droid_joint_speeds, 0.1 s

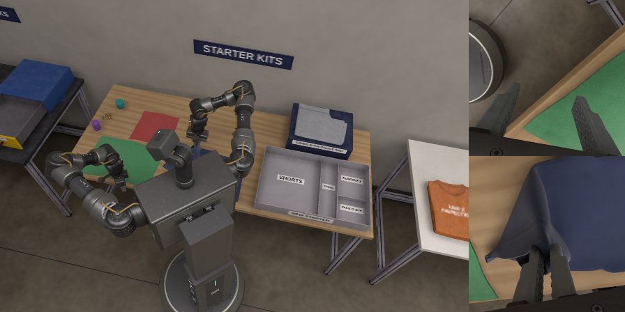R joints 100 38 -112 118 -69 -3 31, 469 -247 195, 6 5 -100, -68 -73 -8, 9. L joints 92 25 -121 106 -59 -10 68, 490 192 102, 7 -2 -100, 98 -17 7, 60. Torso joints 824. Base. Camera -574 223 1681, 48 -33 -81, -52 -85 5

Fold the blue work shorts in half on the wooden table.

[0.09, 0.56, 0.01, 0.52, 0.01, -0.15, -0.05, 0.95, 0.00, 0.00, 0.00, 0.01, -0.01, -0.01, 0.02, 0.46, 0.000, 0.000, 0.000, 0.00]
